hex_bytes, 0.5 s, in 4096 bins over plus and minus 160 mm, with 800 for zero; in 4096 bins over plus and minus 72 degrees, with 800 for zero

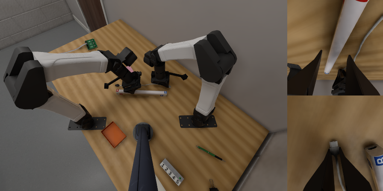R 152 611 386, 17 98 -5, -21 -1 -98, 15. L -64 569 332, 49 87 -3, 3 2 100, 45. Camera 625, 0 89 46, 100 0 0

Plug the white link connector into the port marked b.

86D7E270980A7FF822EED8298337EC80E7FA81E656
